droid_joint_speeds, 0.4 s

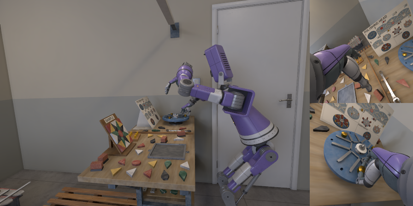R joints 132 101 -110 132 53 -64 59, 407 -399 73, 0 1 -100, 94 -33 0, 10, tips 17 29 106, 18 63 108, 7 45 63, -10 42 56. L joints 133 4 -62 92 66 -115 77, 478 -79 343, 0 0 -100, -100 0 0, 96, tips 15 12 123, 21 -106 124, 4 -106 125, -13 -107 122. Torso joints 395. Base. Camera 320 1394 480, 21 -97 -15, -98 -21 -5

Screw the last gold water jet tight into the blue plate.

[-0.17, -0.75, 0.11, -0.11, 0.11, -1.39, 2.23, 1.00, 0.000, 0.000, 0.000, 0.000, 0.000, 0.000, 0.000, 0.000, 0.000, 0.000, 0.000, 0.000, 0.00, 0.00, 0.00, 0.00, 0.00, 0.00, 0.00, 0.00, 0.000, 0.000, 0.000, 0.000, 0.000, 0.000, 0.000, 0.000, 0.000, 0.000, 0.000, 0.000, 0.000, 0.000, 0.000, 0.000]
